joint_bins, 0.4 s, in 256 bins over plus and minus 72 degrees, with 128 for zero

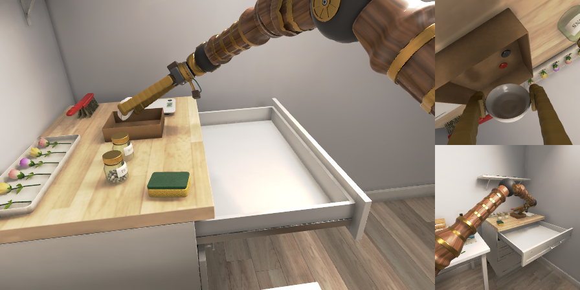R joints 24 57 56 68 61 -78, 1257 -262 229, 62 62 -49, -51 78 35, 86. Camera 441 274 571, 56 -68 -47, -79 -61 -4

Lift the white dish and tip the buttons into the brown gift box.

128 128 128 128 128 122 128
